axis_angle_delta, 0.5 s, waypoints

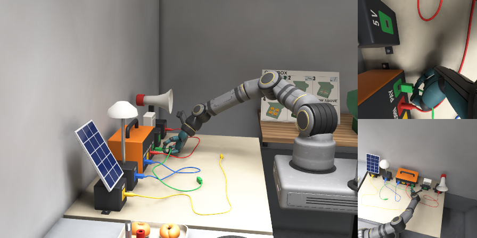R 602 -227 38, 80 56 -21, -11 -20 -97, 0, tips 14 33 91, 16 47 93, 6 38 53. Base. Camera 320 1362 579, 13 -96 -25, -99 -14 1

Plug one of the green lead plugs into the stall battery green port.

position: -0.7 0.0 0.0; gripper: 0.0; thumb: 0.3 1.2 -0.7; index: 0.2 -1.2 -0.8; middle: 0.0 0.0 0.0
base: 0.0 0.0 0.0
